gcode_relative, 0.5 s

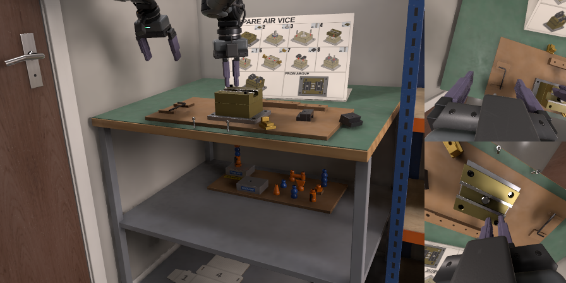R 274 39 106, 0 0 -100, -60 80 0, 16. L 257 270 181, 37 4 -93, 11 -99 0, 94. Base. Camera -798 -549 341, 80 50 -32, 51 -86 -6

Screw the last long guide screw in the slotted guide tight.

T1 G91 G1 X0.2 Y0.8 Z-1.3 A-0.1 B0.0 C42.5 S15.6
